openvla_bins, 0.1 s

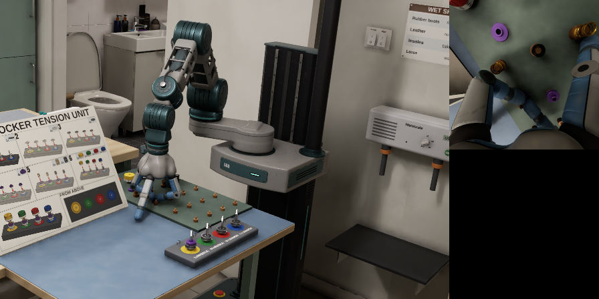R -199 157 1804, -8 94 32, 96 16 -24, 2, tips 0 -10 127, 124 0 138, 0 11 128, -123 0 139. Base. Camera 722, 9 -95 -31

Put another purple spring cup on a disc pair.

128 127 128 128 128 128 0 128 129 128 127 128 130 128 127 128 129 128 129 128 128 128
